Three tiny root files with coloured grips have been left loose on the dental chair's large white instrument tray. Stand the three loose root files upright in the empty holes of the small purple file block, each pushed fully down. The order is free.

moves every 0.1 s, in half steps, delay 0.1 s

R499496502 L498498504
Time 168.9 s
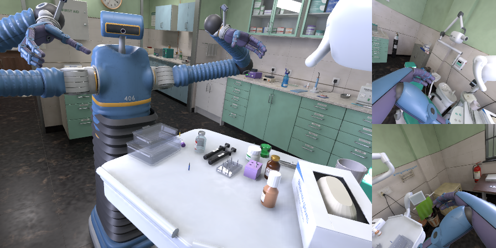C521 R417513408580545461453507412116t515473639i523611642m506611642r489611637e282546423 L560502489517542411403490477116t515527639i523389642m506389642r489388637e591531620

Ri499500500m500498500
Ri497500500m499475498r500488501
R498498504i495500500m499442479r499450491 L499496502
Ri494500500m500433453r500428464
Ri495500500m501454450r502439437
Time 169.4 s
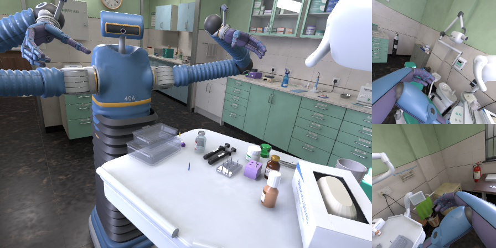C521 R417513408580545461453507412100t515473639i519611642m505565630r489575634e282546423 L560502489517542411403490477116t515527639i523389642m506389642r489388637e591531620

Rm502482463r502472446
Rm501496484
Rm500499492r501500491
Rt500501500m500500497
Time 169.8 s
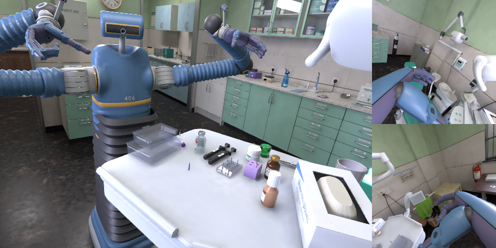C521 R417513408580545461453507412085t515473639i515611642m507534584r491531573e282546423 L560502489517542411403490477116t515527639i523389642m506389642r489388637e591531620

R506498501t500504502i500496500r500500499
R515502496499500502500t500507503i500493500
R530508488498500504500t500510502i500490500
R545514482496500504500t500510501i500490500 L501498503
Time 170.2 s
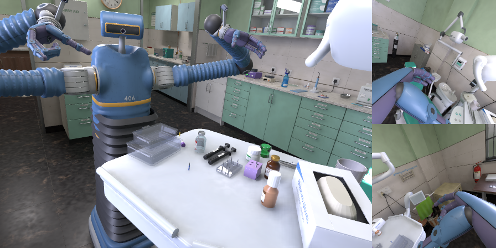C521 R418514407580546461453507412079t515477640i515607642m507534581r491531570e284546422 L560502489517542411403490477116t515527639i523389642m506389642r489388637e591531620

R562520475494498508500t500508502i500489500
R578524469493498510500t500510500i500490500
R588528463491498513500t500510500i500489500
R593532461490498515500t500511500i500490500e591502452
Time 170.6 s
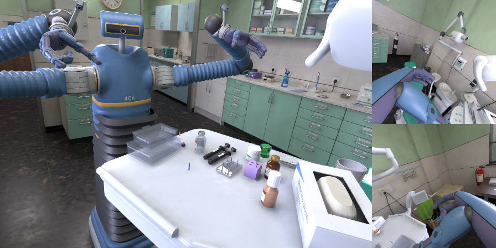C521 R431518401577549460453501412060t515489643i515593642m507534581r491531571e296547413 L560502489517542411403490477116t515527639i523389642m506389642r489388637e591531620

R595532462490498515500i500489500
R595530462490498515500i500489500
R593530461490498515500t500505499i500489500
R594532460488500514500t500505500i500489500
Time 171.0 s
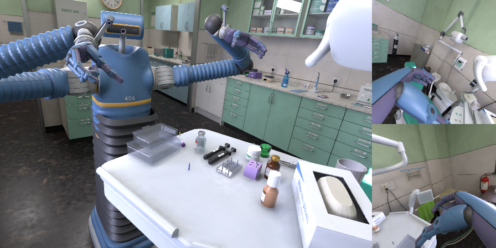C521 R451526392572555458455489411043t515499643i515579642m507534581r491531571e315548404 L560502489517542411403490477116t515527639i523389642m506389642r489388637e591531620

R591532461489500513500t500508501i500490500
R585530464492498512500t500510501i500490500
R572524469494498508500t499511501i500495500
R557520475t499512501i500495500
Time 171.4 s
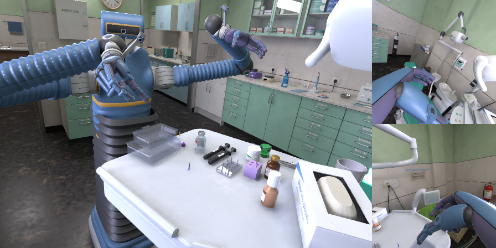C521 R471534383566559454458479412029t516506644i515565642m507535580r491531571e334549398 L561502489517542411403490477116t515527639i523389642m506389642r489388637e591531620

R540514482497500501500t499512501i500496500
R526508488t499508500i500499500
R513502493t499503500i500495498m500498499r500500498
Rt499500500i500499500m500498500r501500500
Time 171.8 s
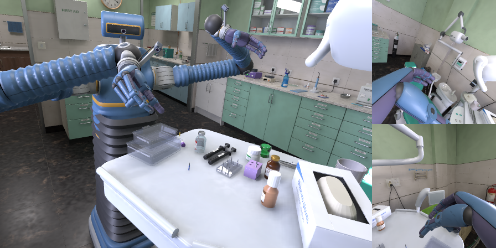C521 R481538378565560453459476412017t516517645i515561642m506536580r491531571e343550396 L561502489517542411403490477116t515527639i523389642m506389642r489388637e591531620

Rt499503500r500500501
Rt499504500r500500501
hold
Rt499504500
Rt499504500
R495494502t499504500
R493494501t498501500i500498499
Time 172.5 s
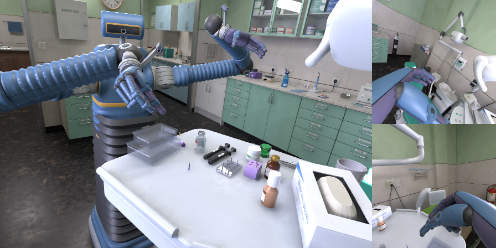C521 R482538378565560453459476412014t517519645i515560642m506536580r491531571e343550396 L561502489517542411403490477116t515527639i523389642m506389642r489388637e591531620

Rt498503500i500496498m500499498r500501497
Rt498502500i499500500m500499500r500501500
Rt499501500i500500501r500500501
Rt499503500i500498500m500499498r500500499
Rm501499496r500500496
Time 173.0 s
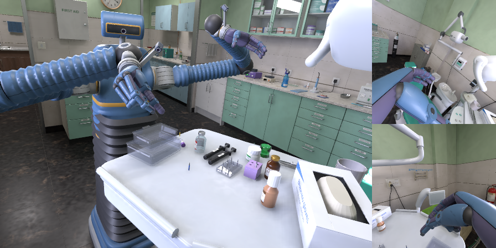C521 R481538378565560453459476412012t516520645i515559642m506536580r491532570e343550396 L560502489517542411403490477116t515527639i523389642m506389642r489388637e591531620

Rt499504500m501500496
Rt499500500i500503501m500499502r500499503
Rt499501500m500499501
Rm500499501r500500503
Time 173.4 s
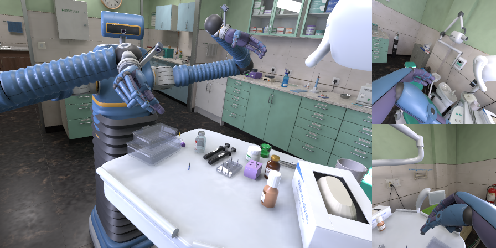C521 R481538378565560453459476412010t517522645i515557642m506536578r491532567e343550396 L560502489517542411403490477116t515527639i523389642m506389642r489388637e591531620

R499502497500494500500m500499501
R503510490500484500500
R505518485500474500500
R506522483501466498500
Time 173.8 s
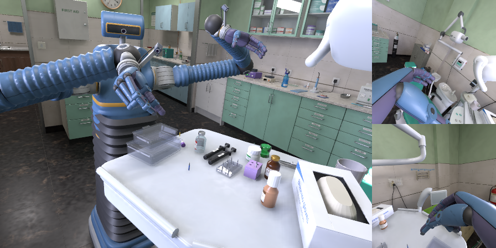C521 R482539377567560457463476410011t516521645i516560643m506536579r491531570e341551396 L561502489517542411403490477116t515527639i523389642m506389642r489388637e591531620

R506520483501462498500e447518512
R506518483500462500500
R506516483500462500500
R508518484500462500500
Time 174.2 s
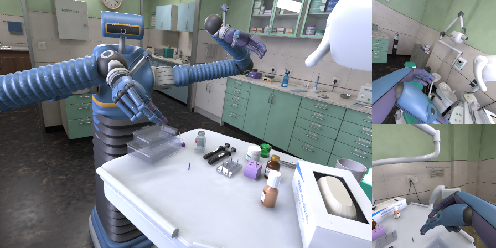C521 R485544374576560476488476404011t516521645i516560643m506536580r491532570e330555398 L560502489517542411403490477116t515527639i523389642m506389642r489388637e591531621

R508518484501462498500
R508518484501462498500
R508516484501460498500
R511518483500460500500
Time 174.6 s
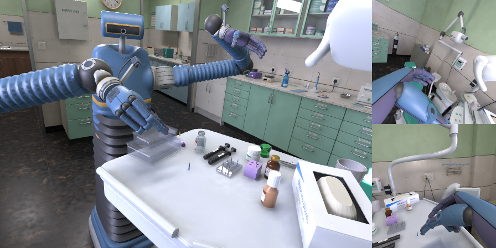C521 R488548372580560498515477404011t516521645i516560643m506536580r491532570e323558400 L560502489517542411403490477116t515527639i523389642m506389642r489388637e591531620

R511520483500462500500t499502499m500499501
R513520482501464498500
R514522480501466498500
R517526479500472500500m500499501
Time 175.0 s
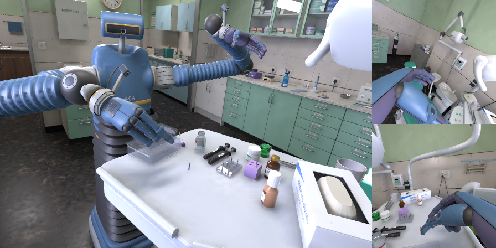C521 R490553369577560520541477412010t517523644i516560643m506536580r491532570e322559401 L560502489517542411403490477116t515527639i523389642m506389642r489388637e591531620

R515524483500482500500e519506494
R513518488
R504508496
R500500500t499499499m500499501
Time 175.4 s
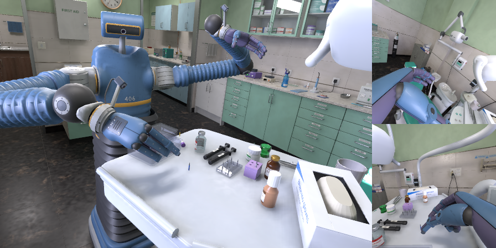C521 R494559366574560531553477418009t517524644i516560643m506536580r491532570e326560400 L560502489517542411403490477116t515527639i523389642m506389642r489388637e591531620

L496496503
hold
R499496502
hold
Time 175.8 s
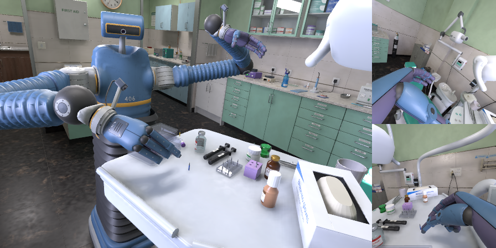C521 R494559365574560531553477418008t517525644i516560643m506535581r491532570e326560400 L560502489517542411403490477116t515527639i523389642m506389642r489388637e591531620

R499496502
R501496503
hold
hold
R499496502
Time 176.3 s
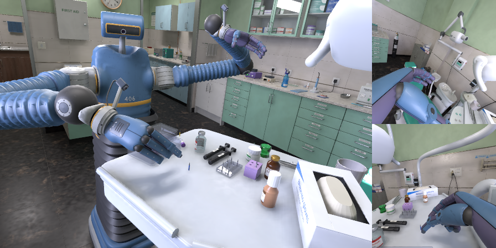C521 R494559366574560531553477418008t517525644i516560643m506535581r491532570e326560399 L560502489517542411403490477116t515527639i523389642m506389642r489388637e591531620

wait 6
R503502504m500499501
R509510504
R517518506
R521522508
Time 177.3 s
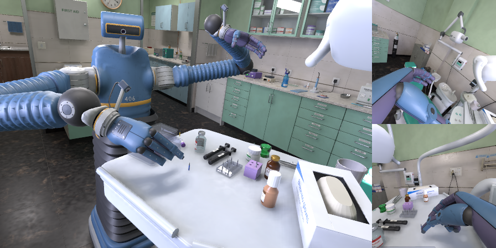C521 R497561366574560531553477418008t517525644i516560643m506535581r491532570e328561399 L560502489517542411403490477116t515527639i523389642m506389642r489388637e591531620

R522524509
R521520511
R519514512m500500501
R513510509
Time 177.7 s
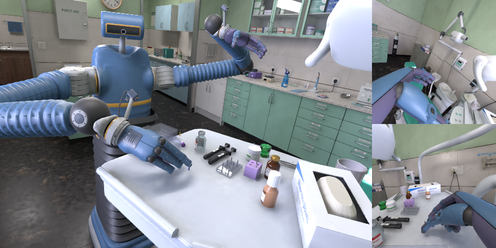C521 R501566368574560531553477418008t517525644i516560643m506535581r491532570e332563398 L560502489517542411403490477116t515527639i523389642m506389642r489388637e591531620

R510506507
R505502507
R502498505
Rt499497498
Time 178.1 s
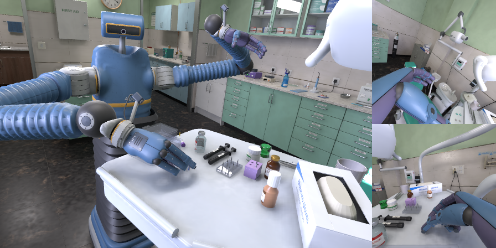C521 R503568369574560531553477418008t517525644i516560643m506535581r491532570e333564398 L560502489517542411403490477116t515527639i523389642m506389642r489388637e591531620

hold
hold
Rt499501498i500497499
Rt498504498i499494500
Rt498505498
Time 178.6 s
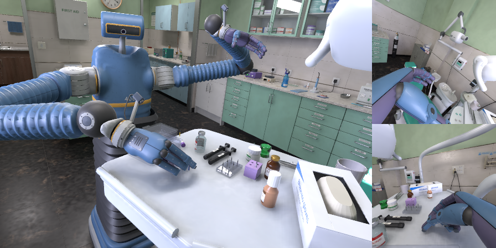C521 R503568369574560531553477418001t517531644i516559642m506535582r491532570e333564398 L560502489517542411403490477116t515527639i523389642m506389642r489388637e591531620

Rt499505498i500495500
Ri500494499
Rt498500499i500494500
Rt498503499i500494498m500499499
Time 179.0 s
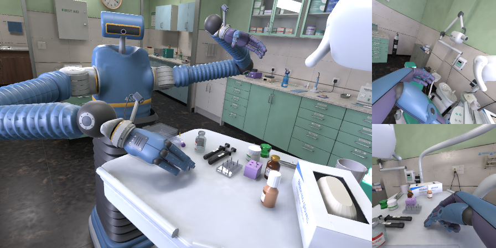C521 R503568369574560531553477418000t517539643i515555643m506535582r491532570e333564398 L560502489517542411403490477116t515527639i523389642m506389642r489388637e591531620

Rt499508498i502490495m500500497r500501497
Rt500514498i503486493m500500496r500500496
Ri502486494m500500496r500500496
Rt499512499m500500496r500501496
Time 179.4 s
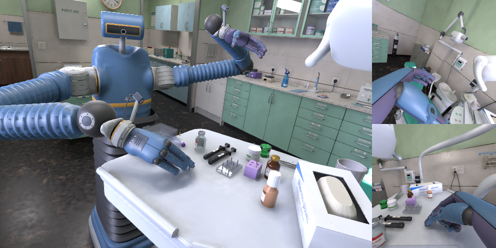C521 R503568369574560531553477418000t517540643i516553643m506536580r491532567e333564398 L560502489517542411403490477116t515527639i523389642m506389642r489388637e591531620

Ri501486494m500500496r500501496
hold
Rt500512498m501500496r500501497
hold
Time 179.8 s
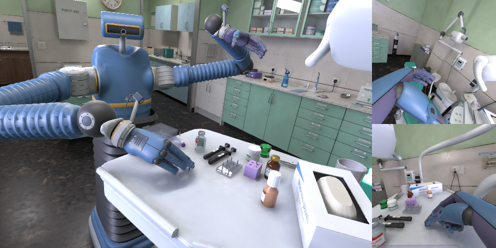C521 R503568369574560531553477418000t516540643i515553643m506535579r491533563e333564398 L560502489517542411403490477116t515527639i523389642m506389642r489388637e591531620

Rr500501497
Rm500500496r500501497
hold
R496498500r499502498
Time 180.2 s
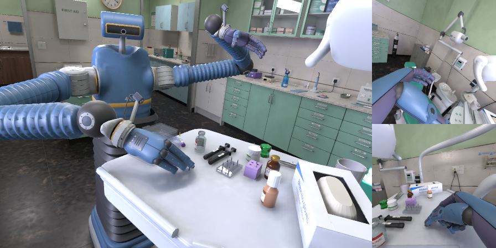C521 R503568369574560531553477418000t517541643i515553642m507535578r491534559e333564398 L560502489517542411403490477116t515527639i523389642m506389642r489388637e591531620

hold
hold
hold
R501486503
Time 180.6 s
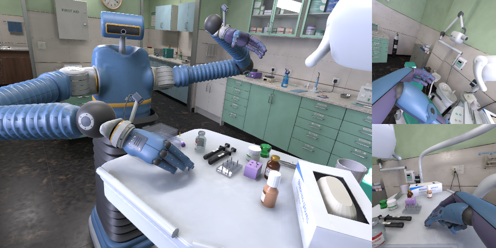C521 R503568369574560531553477418000t517541643i515553642m507535577r490536557e333564398 L560502489517542411403490477116t515527639i523389642m506389642r489388637e591531620

R504472502
R507454504
R514442503
R538438504498502499500
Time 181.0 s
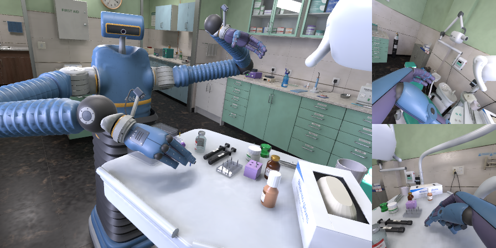C521 R504563369574560531553477418000t517541643i515553642m507535577r490536557e334562397 L560502489517542411403490477116t515527639i523389642m506389642r489388637e591531620

R563442504e569474487
R589462506500504500500e594478486
R602478506e604490489
R606492506498504499500e606496493
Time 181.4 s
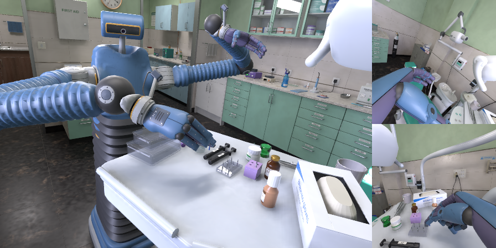C521 R517552369574560530552477417000t517541643i515553642m507535577r490536557e348557395 L560502489517542411403490477116t515527639i523389642m506389642r489388637e591531620

R600496505e602498497
R584504506e587502501
R564516505
R537526503501502498500
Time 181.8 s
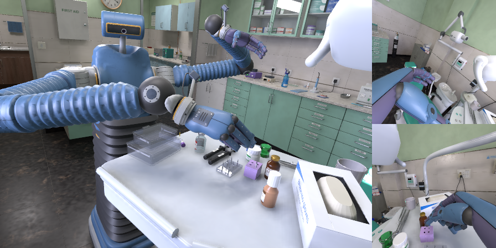C521 R539552370574560529551477417000t517541643i515553642m507535577r490536557e368555394 L561502489517542411403490477116t515527639i523389642m506389642r489388637e591531620

R517528502
R503520499
R500512500
hold
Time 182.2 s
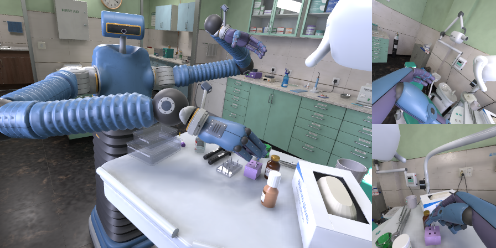C521 R545558370575560528550477416000t517541643i515553642m507535577r490536557e373558394 L560502489517542411403490477116t515527639i523389642m506389642r489388637e591531620

hold
hold
hold
L496496500
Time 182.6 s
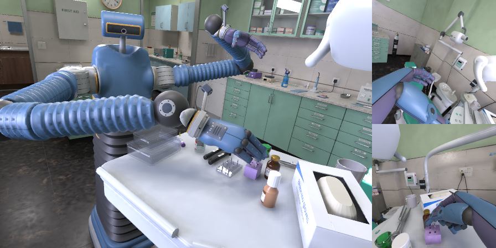C521 R545559370575560528550477416000t517541643i515553642m507535577r490536557e374559394 L561502489517542411403490477116t515527639i523389642m506389642r489388637e591531620

hold
hold
R494496499
hold
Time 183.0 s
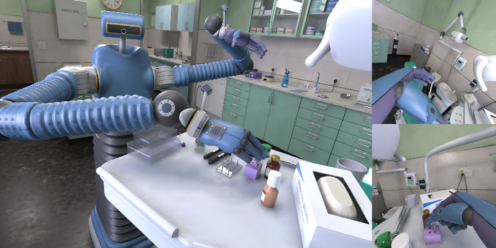C521 R545559370575560528550477416000t517541643i515553642m507535577r490536557e374559394 L560502489517542411403490477116t515527639i523389642m506389642r489388637e591531620

hold
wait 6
R496498503
R496500504
R494502504
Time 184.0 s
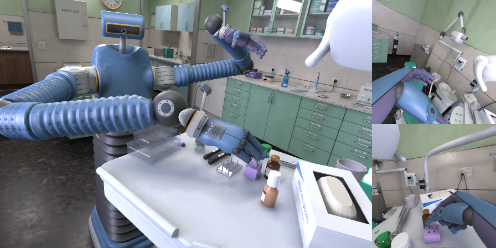C521 R544559370575560528550477416000t517541643i515553642m507535577r490536557e373559394 L560502489517542411403490477116t515527639i523389642m506389642r489388637e591531620

R496502500
R498502499
hold
R500500500
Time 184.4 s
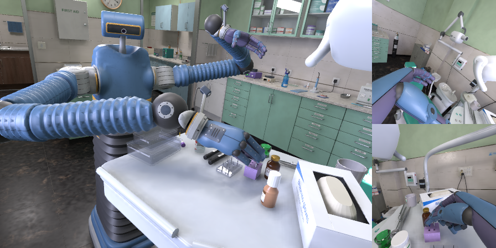C521 R544560370575560528550477416000t517541643i515553642m507535577r490536557e373560394 L560502489517542411403490477116t515527639i523389642m506389642r489388637e591531620

hold
R498500499
R498498499
R498500499
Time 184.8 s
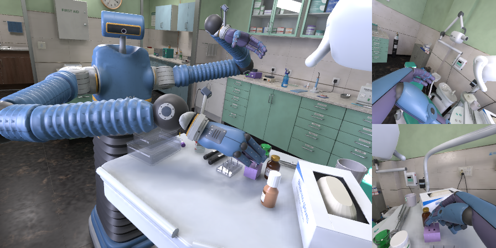C521 R545561370575560528550477416000t517541643i515553642m507535577r490536557e373560394 L561502489517542411403490477116t515527639i523389642m506389642r489388637e591531620

R497500501
hold
R497500501
hold
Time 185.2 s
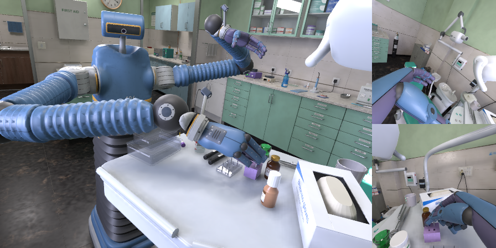C521 R545561370575560528550477416000t517541643i515553642m507535577r490536557e374560394 L560502489517542411403490477116t515527639i523389642m506389642r489388637e591531620

hold
R497496501t500512498m500500496
R497492501
R496488503
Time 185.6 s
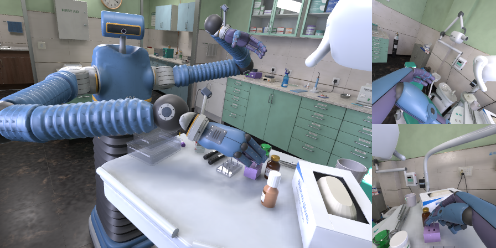C521 R545561370575560528550477416000t517541643i515553642m507535576r490536557e374560394 L560502489517542411403490477116t515527639i523389642m506389642r489388637e591531620

R493484505
Rm500500496
R495490502
R496494500
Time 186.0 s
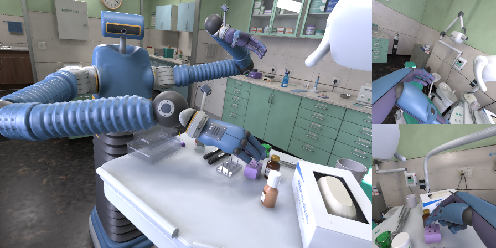C521 R544559370575560528550477416000t517541643i515553642m506535575r490536557e373559394 L560502489517542411403490477116t515527639i523389642m506389642r489388637e591531620

hold
Rm500500496
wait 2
Rm501500496
R496496503
R498496504
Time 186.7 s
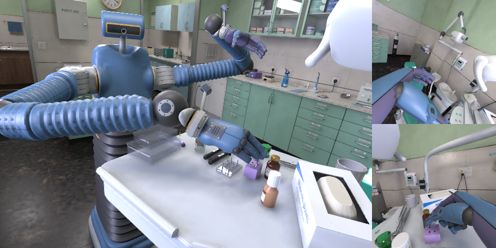C521 R544559370575560528550477416000t517541643i515553643m507535572r490536557e373559394 L560502489517542411403490477116t515527639i523389642m506389642r489388637e591531620

hold
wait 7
R496498500
R496500500
R496502500
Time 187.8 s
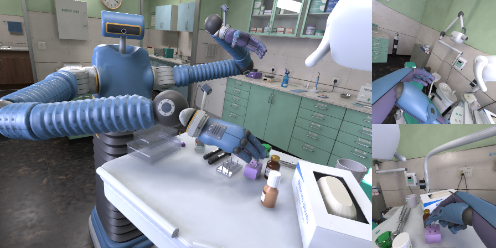C521 R544559370575560528550477416000t517541643i515553642m507535572r490536557e373559394 L561502489517542411403490477116t515527639i523389642m506389642r489388637e591531620

R497504501
R498502499
R498500499
R498498499
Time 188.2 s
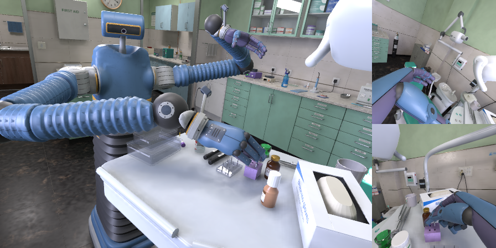C521 R545560370575560528550477416000t517541643i515553642m507535572r490536557e373560394 L560502489517542411403490477116t515527639i523389642m506389642r489388637e591531620

R500500500
R500500500
R500500500
hold
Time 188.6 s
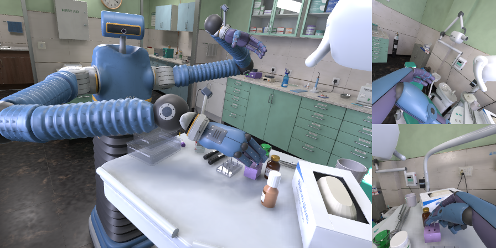C521 R545561370575560528550477416000t517541643i515553643m507535572r490536557e374560394 L561502489517542411403490477116t515527639i523389642m506389642r489388637e591531620

R497498501
hold
hold
hold
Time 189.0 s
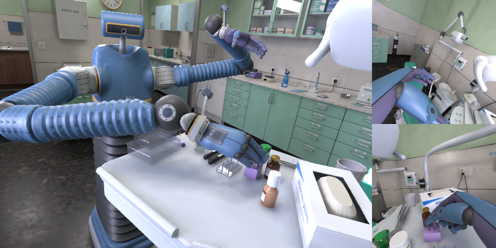C521 R545561370575560528550477416000t517541643i515553642m507535572r490536557e374560394 L560502489517542411403490477116t515527639i523389642m506389642r489388637e591531620

R496498503495500497500
R496500504490500497500
R493500505490500497500
R494500504491500496500t499511499m500500496
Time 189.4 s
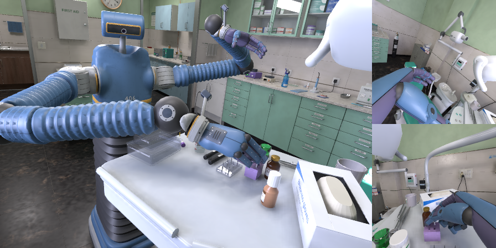C521 R545562370576560526550473418000t517541643i515553642m507535572r490536557e374561394 L560502489517542411403490477116t515527639i523389642m506389642r489388637e591531620

R495500502
R496500503496500498500
hold
R497500501
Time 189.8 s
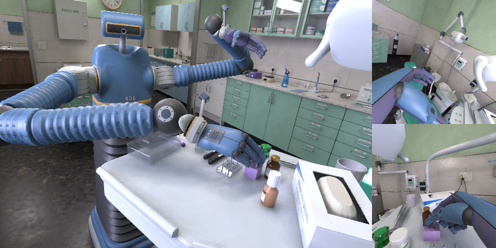C521 R545562370577560523549468419000t517541643i515553642m507534570r490536557e373563394 L560502489517542411403490477116t515527639i523389642m506389642r489388637e591531620

hold
hold
R497498501496500500500
R496498503492500498500
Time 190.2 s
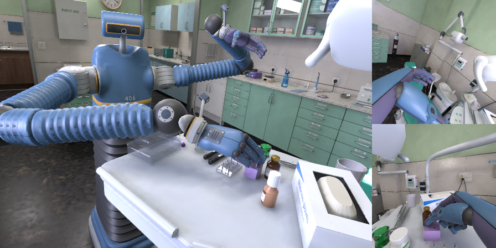C521 R545562370577560523549468419000t517541643i515553642m507534570r490536557e373563394 L560502489517542411403490477116t515527639i523389642m506389642r489388637e591531620

R496498504492500498500
R496500503496500500500
R496500500497500501500
hold
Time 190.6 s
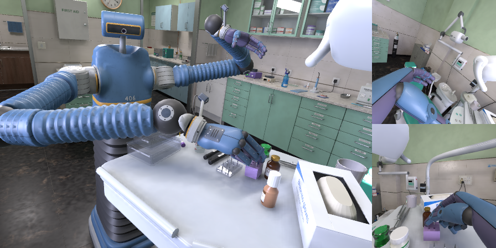C521 R545562371577560520549464421000t517540643i515553642m507534570r490536557e372563394 L560502489517542411403490477116t515527639i523389642m506389642r489388637e591531620

hold
R497496501t499511498i502487494
R497494501t500505500i501494498m500500498
R497494501t500499500i500501500m500500499
